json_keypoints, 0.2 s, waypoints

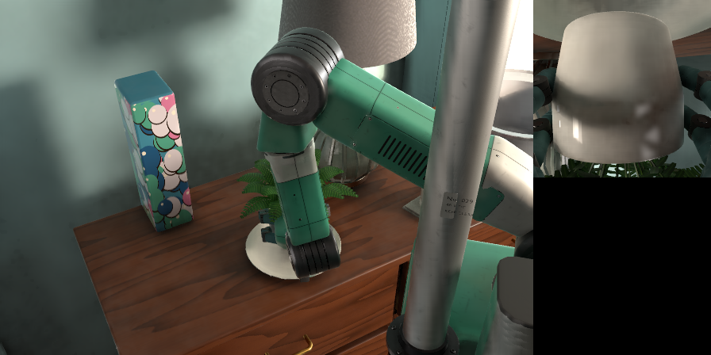R 294 423 92, 80 36 -48, -41 91 0, 88, tips 19 -55 147, 18 49 147, -18 52 147, -18 -59 147. Camera -549 175 854, 76 27 -60, 30 -95 -4
{"arm": {"points": [198.2, 379.8, 149.8, 316.1, 374.0, 91.7, 271.7, 472.3, 91.9], "thumb": [18.8, -55.0, 147.2], "index": [18.4, 48.9, 146.9], "middle": [-18.4, 51.7, 147.0], "ring": [-18.4, -58.7, 147.4]}}

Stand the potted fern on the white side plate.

{"arm": {"points": [198.5, 377.7, 150.7, 313.5, 377.6, 92.7, 275.8, 463.0, 93.0], "thumb": [18.4, -26.3, 145.1], "index": [18.4, 6.7, 138.8], "middle": [-18.4, 8.1, 139.9], "ring": [-18.4, -12.5, 143.2]}}
